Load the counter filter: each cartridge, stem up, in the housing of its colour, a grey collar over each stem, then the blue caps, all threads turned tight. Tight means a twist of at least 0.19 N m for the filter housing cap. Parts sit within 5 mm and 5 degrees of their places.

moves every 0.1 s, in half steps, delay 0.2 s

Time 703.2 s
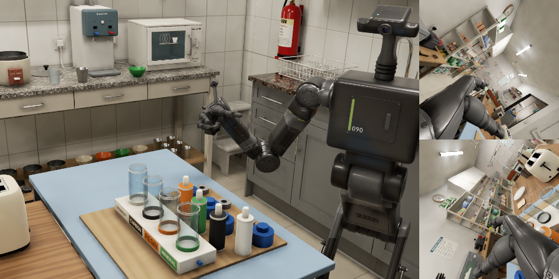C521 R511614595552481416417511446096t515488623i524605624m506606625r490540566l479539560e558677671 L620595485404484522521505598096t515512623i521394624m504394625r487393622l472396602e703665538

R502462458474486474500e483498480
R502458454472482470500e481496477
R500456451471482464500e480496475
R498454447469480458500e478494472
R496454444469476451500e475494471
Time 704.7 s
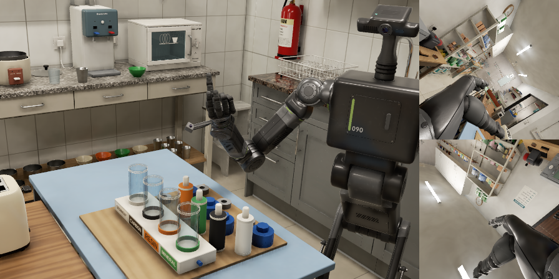C521 R498581561466408480522513403096t515488623i524605624m506606625r490540566l479539560e537666650 L620595484404484522521505598096t515512623i521394624m504394625r487393622l472396602e703665538

R482540429490446389500e461460487
R489550429490450389500e461458487
R498556436491458390500e464458487
R504556441490466393500e469462484
R509554450488472394500e472462482
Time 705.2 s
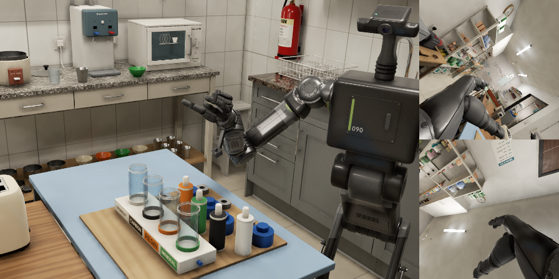C521 R491592542416466459552463424096t515488623i524605624m506606625r490540566l479539560e528657646 L620595484404484522521505598096t515512623i521394624m504394625r487393622l472396602e703665538

R514550458488478397500e476464480
R519544467487486402500e478466480
R523540472488492404500e478464480
R524538478487498407500e479464482
R524538485487504411500e481464484
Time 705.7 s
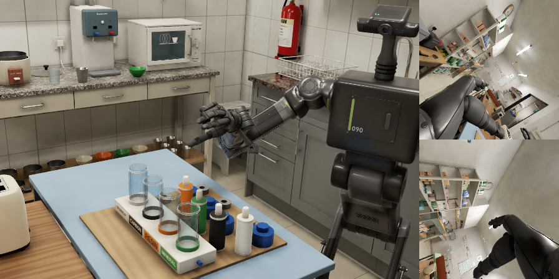C521 R494608530426535442513423437096t515488623i524605624m506606625r490540566l479539560e522649641 L620595484404484522521505598096t515512623i521394624m504394625r487393622l472396602e703665538

R524536490489510415500e483466484
R523536495493514420500e483466484
R522534501494518426500e484466486
R519536507496522432500e485468491
R516534511498526436500e488468491
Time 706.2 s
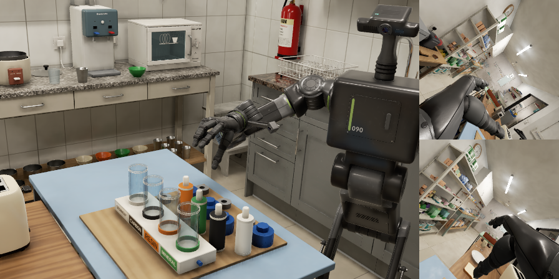C521 R501620527463572441453431445096t515488623i524605624m506606625r490540566l479539560e518640637 L620595484404484522521505598096t515512623i521394624m504394625r487393622l472396602e703665538

R514536515499528442500e489468493
R512534519501530448500e490470495
R508534524501532452500e489472497
R507530526504532457500e491474496
R505526527504530465500e492476498
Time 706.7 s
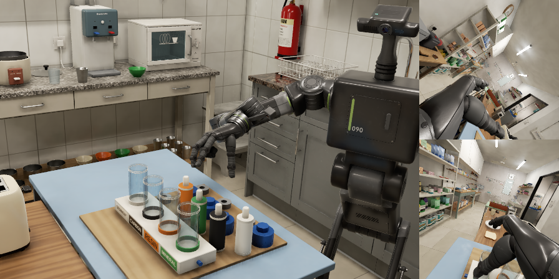C521 R505630530490583445414465463096t515488623i524605624m506606625r490540566l479539560e515633636 L620595484404484522521505598096t515512623i521394624m504394625r487393622l472396602e703665538

R504522526504528469500e493478500
R501520525505526474500e494482499
R502516522505522478500e496484498
R504512521504520483500e497488499
R502508518503516489500e497490499
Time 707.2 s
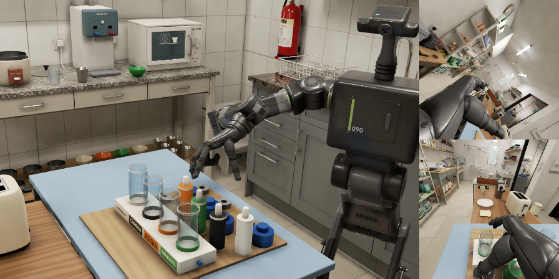C521 R506636536501586449401492485096t515488623i524605624m506606625r490540566l479539560e514628635 L620595484404484522521505598096t515512623i521394624m504394625r487393622l472396602e703665538

R501504513503510493500e497492499
R501502509502506496500e497494499
hold
hold
hold
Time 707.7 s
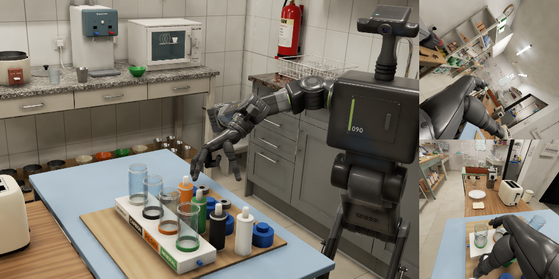C521 R506639539502587451400500496096t515488623i524605624m506606625r490540566l479539560e513627636 L620595484404484522521505598096t515512623i521394624m504394625r487393622l472396602e703665538

hold
hold
R504496502
hold
R502496503
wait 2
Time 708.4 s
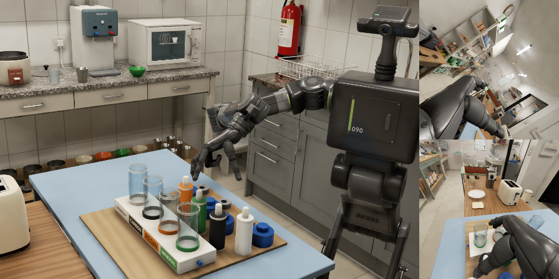C521 R507638540502587451400500495096t515488623i524605624m506606625r490540566l479539560e513626635 L620595484404484522521505598096t515512623i521394624m504394625r487393622l472396602e703665538

hold
R504498502t500504501i500493501m500496500
R505498504t500510501i500487501m500490500
R506502506t500511501i500486501m500488500
R507504507t500512500i500488500m500488500
R508508509t500512500i500489500m500488500
R508510509t500513500i500489500m500488500
R508514509502500499500t500514500i500489500m500488500
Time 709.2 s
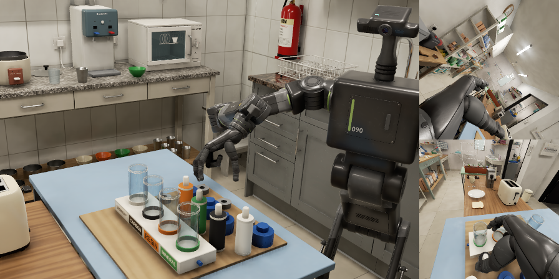C521 R508639541502587451400500496074t515501624i524588626m506593625r490540566l479539560e513627637 L620595484404484522521505598096t515512623i521394624m504394625r487393622l472396602e703665538

R510516508t500511500i500495500m500489500
R507522507t500503500i500496500m500495500
R505524504t500502500i500498500m501496500
R501526502i500497500
R501524502t500509499i499494499m500495499r500501498l500501498
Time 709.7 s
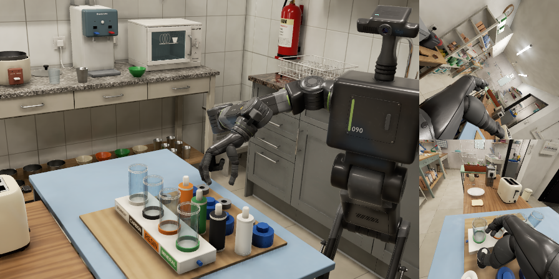C521 R509644542502587452400500496046t515516624i524577626m506577625r490540566l479539560e513629639 L620595484404484522521505598096t515512623i521394624m504394625r487393622l472396602e703665538

R501524502t499500500i500499500m500499500r500501500l501500500
R501522502t500501500i500501500r500500501
R501518502t500498500l500500501
R501516502
R501512502
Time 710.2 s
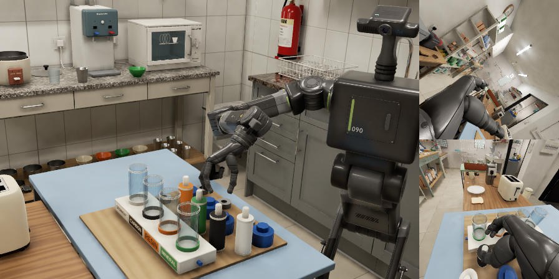C521 R509650542502588452400500496041t515519624i524574625m506575625r490540566l479539560e514632640 L620595484404484522521505598096t515512623i521394624m504394625r487393622l472396602e703665538

R501510502
R501508502
R501506502
hold
hold
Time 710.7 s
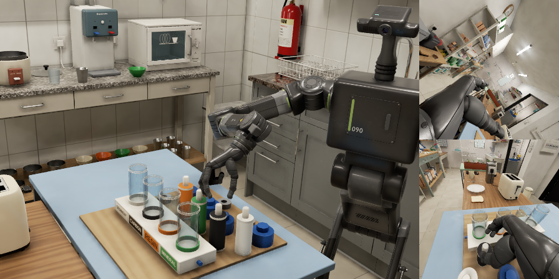C521 R509653542502587452400500496041t515519624i524575625m506575625r490540566l478539560e514633641 L620595484404484522521505598096t515512623i521394624m504394625r487393622l472396602e703665538

hold
R501514502t500504500i500495500m500495500
R501528502
R501536502t500504500i500495500m500495500
R500528500t500503500i500495500m500495500
R503520501t500503500i500495500m500495500e500502504
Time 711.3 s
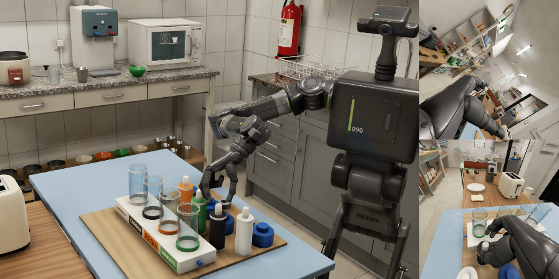C521 R509658542502588452400500496034t515522624i524571625m506571625r490540566l478539560e515635641 L620595484404484522521505598096t515512623i521394624m504394625r487393622l472396602e703665538

R503512501t500503500i500495500m500495500
R501504502t500503500i500494500m500495500
Rt500503500i500495500m500495500
Rt500503500i500494500m500495500
Rt500504501i500494500m500495500
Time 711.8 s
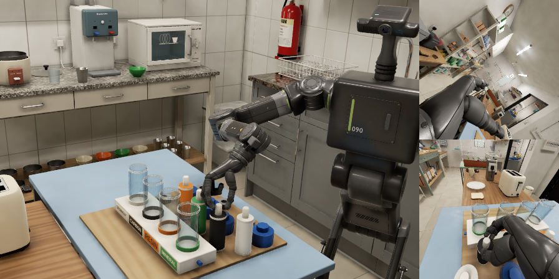C521 R509662542502587452400500496022t515526624i524563626m506564625r490540566l478539560e515635642 L620595484404484522521505598096t515512623i521394624m504394625r487393622l472396602e703665538

Ri500494500m500495500
Rt500504500i500494500m500495500
Rt500500499i500499499m500494499
Rt500507498i499496498m500498498r500500499
Rt501515496i498494497m499496497r500500497l501500498
